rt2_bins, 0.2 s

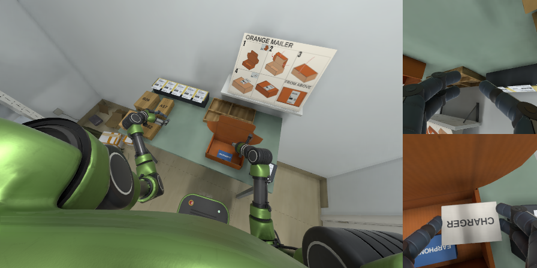R 485 -132 947, 49 -17 -86, -22 -97 7, 69, tips 0 -43 145, 12 43 147, -12 43 147. L 553 391 963, 47 -58 -67, 78 63 0, 24, tips 0 21 145, 12 -20 146, -12 -20 146. Base. Camera 97 19 1680, 49 14 -86, 27 -96 0

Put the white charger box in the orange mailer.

0 133 163 124 133 122 132 146 128 128 128 128 128 128 128 128 128 128 128 128 128 128 128 206 128 128 128 128 128 128 128 128 128 128 128 128
